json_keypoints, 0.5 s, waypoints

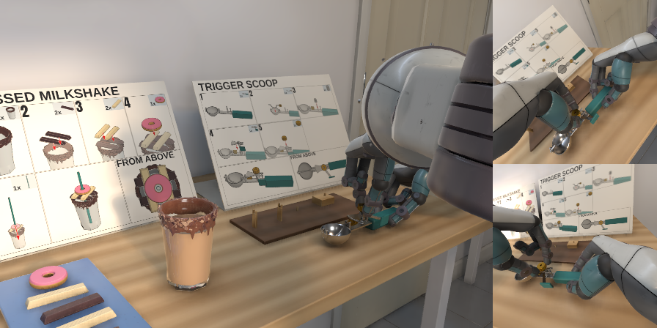R 679 133 18, 9 69 -71, 99 -13 0, 9, tips 24 37 153, 25 78 155, 9 55 78. L 685 215 64, 4 -2 -100, -90 44 -4, 6, tips 20 -40 153, 25 -77 155, 9 -56 87. Camera 223 967 396, 70 -66 -29, -68 -73 2
{"right": {"points": [668.2, 49.4, 103.5, 664.7, 134.7, 17.9, 693.6, 130.8, 17.9], "thumb": [23.9, 36.9, 153.0], "index": [24.6, 77.5, 155.2], "middle": [9.2, 55.4, 78.3]}, "left": {"points": [680.3, 216.7, 183.7, 673.2, 220.2, 63.3, 696.4, 209.0, 64.4], "thumb": [20.2, -40.1, 153.2], "index": [25.0, -76.7, 155.3], "middle": [8.9, -55.8, 86.7]}}

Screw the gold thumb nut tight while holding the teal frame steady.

{"right": {"points": [668.9, 50.4, 95.5, 669.3, 134.5, 9.4, 689.1, 131.9, 9.2], "thumb": [20.9, 48.9, 150.0], "index": [25.3, 64.5, 150.9], "middle": [9.2, 54.7, 78.9]}, "left": {"points": [681.6, 217.2, 182.5, 677.0, 219.4, 62.2, 695.0, 210.7, 63.0], "thumb": [11.9, -55.0, 152.4], "index": [33.6, -63.5, 152.8], "middle": [8.9, -55.8, 86.4]}}
